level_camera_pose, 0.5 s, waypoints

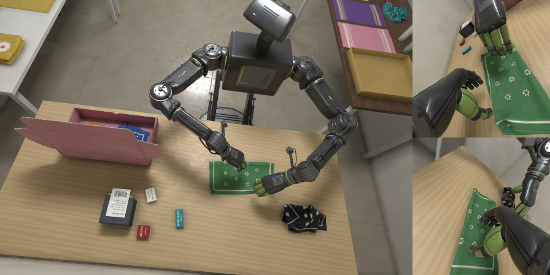R 219 996 351, -1 100 0, 97 1 -23, 64, tips 15 7 124, 21 86 126, 4 86 126, -13 86 122, -27 89 109. L 362 992 241, 1 100 0, 97 -1 24, 64, tips 15 -7 124, 21 -86 125, 4 -86 125, -13 -87 122, -28 -89 109. Base. Camera 1082, 9 90 42, 100 -10 0
R555749338499600500597501477064t500500500i500500500m500500500r500500500l500500500 L591748310501600500597499524064t500500500i500500500m500500500r500500500l500500500 B500500500

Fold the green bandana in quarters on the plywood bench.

R573759336501600499600499498064t500501500l500499500 L571759312500600500600500498064l500501500
